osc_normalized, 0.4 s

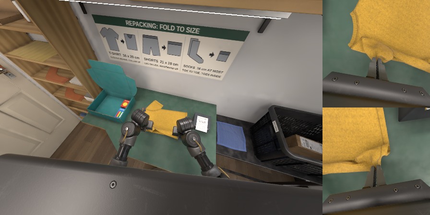R 398 -92 41, 3 0 -100, -11 -99 0, 5. L 431 141 70, 16 -2 -99, -11 -99 0, 3. Base. Head 6 54. Camera 124 7 768, 58 6 -81, 10 -99 0

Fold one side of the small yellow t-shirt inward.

[0.102, -0.005, 0.000, -0.004, 0.042, 0.001, 0.88, 0.223, -0.021, -0.078, 0.021, 0.143, -0.004, 1.00, 0.000, 0.000, 0.000, 0.000, 0.000]
